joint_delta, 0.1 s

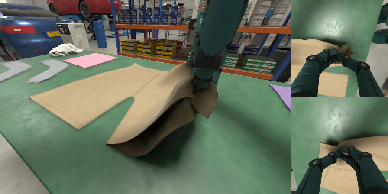R joints 89 35 -67 45 85 -87 -138, 630 -185 921, 2 3 -100, -97 25 -1, 0, tips 0 -3 143, 12 9 145, -12 7 146. L joints 105 25 -76 103 -84 86 -110, 334 -77 983, 0 0 -100, -87 49 0, 0, tips 0 2 142, 12 -12 146, -12 -14 145. Torso joints 478. Base. Head 0 34. Camera 196 0 1050, 83 0 -56, 0 -100 0

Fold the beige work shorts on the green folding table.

R508494502489500494508500t500516491i500487494m500483492 L504523511505514512486500t500486492i500517493m500513495 B500500500 E501500
